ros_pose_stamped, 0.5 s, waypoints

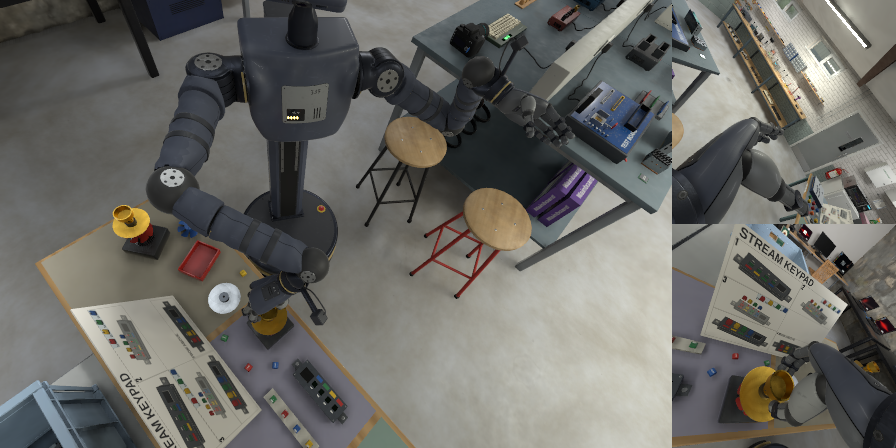R 598 -184 1018, 0 0 -100, 13 -99 0, 42, tips 14 17 124, 24 75 125, 6 73 125, -10 43 56, -22 41 51. L 428 484 1370, 100 -9 -3, -8 -99 14, 96, tips 15 12 123, 21 -106 124, 4 -106 125, -13 -107 122, -28 -104 102. Base. Camera 791 -183 1847, -42 24 -87, 25 96 14
right_pose: {position: {x: 0.5978, y: -0.1842, z: 1.0182}, orientation: {x: 0.998, y: 0.063, z: -0.001, w: 0.000}}
right_gripper: {position: 0.0423}
right_thumb: {thumb_x: 0.0140, thumb_y: 0.0168, thumb_z: 0.1244}
right_index: {index_x: 0.0242, index_y: 0.0747, index_z: 0.1253}
right_middle: {middle_x: 0.0058, middle_y: 0.0734, middle_z: 0.1251}
right_ring: {ring_x: -0.0099, ring_y: 0.0426, ring_z: 0.0558}
right_little: {little_x: -0.0217, little_y: 0.0413, little_z: 0.0509}
left_pose: {position: {x: 0.4282, y: 0.4844, z: 1.3697}, orientation: {x: 0.719, y: 0.019, z: 0.691, w: 0.078}}
left_gripper: {position: 0.0960}
left_thumb: {thumb_x: 0.0150, thumb_y: 0.0120, thumb_z: 0.1231}
left_index: {index_x: 0.0211, index_y: -0.1057, index_z: 0.1242}
left_middle: {middle_x: 0.0040, middle_y: -0.1062, middle_z: 0.1253}
left_ring: {ring_x: -0.0126, ring_y: -0.1069, ring_z: 0.1215}
left_little: {little_x: -0.0281, little_y: -0.1044, little_z: 0.1022}
base: {forward: 0.0000, left: 0.0000, turn_left: 0.000}

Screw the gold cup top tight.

right_pose: {position: {x: 0.5992, y: -0.1835, z: 1.0182}, orientation: {x: 0.998, y: 0.064, z: -0.002, w: 0.001}}
right_gripper: {position: 0.0518}
right_thumb: {thumb_x: 0.0151, thumb_y: 0.0128, thumb_z: 0.1244}
right_index: {index_x: 0.0242, index_y: 0.0787, index_z: 0.1253}
right_middle: {middle_x: 0.0063, middle_y: 0.0803, middle_z: 0.1251}
right_ring: {ring_x: -0.0098, ring_y: 0.0405, ring_z: 0.0635}
right_little: {little_x: -0.0208, little_y: 0.0393, little_z: 0.0574}
left_pose: {position: {x: 0.4289, y: 0.4850, z: 1.3693}, orientation: {x: 0.719, y: 0.019, z: 0.691, w: 0.078}}
base: {forward: 0.0001, left: 0.0000, turn_left: 0.000}
